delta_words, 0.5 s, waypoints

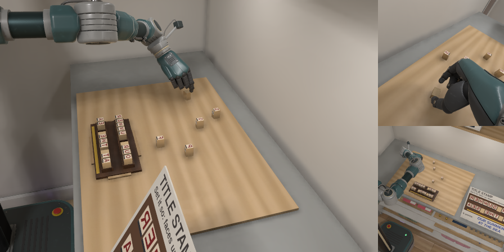R 0 581 1060, 28 94 20, 57 0 -82, 21, tips 15 22 124, 15 71 126, 6 44 74, -10 40 66, -22 39 59. Base. Camera 643, 1 58 82, 100 -1 0

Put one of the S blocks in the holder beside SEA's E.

R down 28 open 1t500499500i500500500m500500500r500500500l500500500 B500500500
